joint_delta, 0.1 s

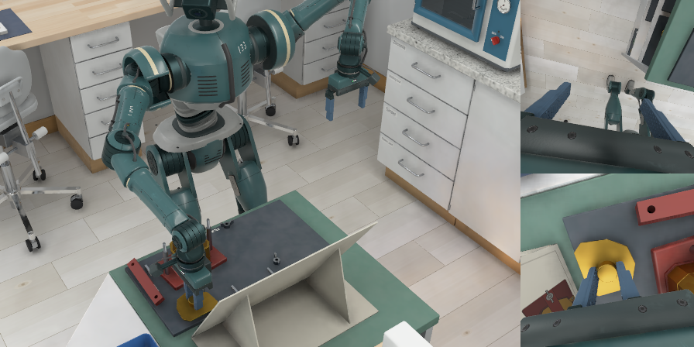R joints 87 40 -107 48 -79 75 -83, 591 -395 39, 0 -1 -100, -100 0 0, 29. L joints -27 131 35 121 122 -73 47, 371 254 236, 0 0 -100, 0 -100 0, 110. Torso joints 416. Base. Camera 1635 -905 1297, -66 45 -61, 57 82 -1

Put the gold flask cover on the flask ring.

R536517503534496530516471 L501499499501499500500500 B500500500
